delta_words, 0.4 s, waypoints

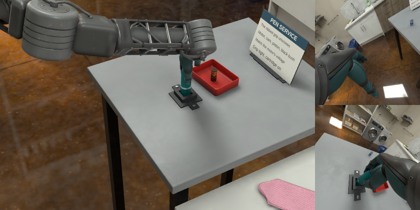R 73 837 1080, 0 100 3, -1 -3 100, 21, tips 15 29 124, 24 65 126, 6 64 125, -10 42 57. L -331 779 1404, 0 100 0, -71 0 -70, 96, tips 15 12 123, 21 -106 124, 4 -106 125, -13 -107 122. Camera 916, 0 66 75, 100 1 0

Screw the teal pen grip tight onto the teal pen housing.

R left 2 cw 33 close 15t502510498i499492498m500496498r500500500 L right 0 tipaway 0
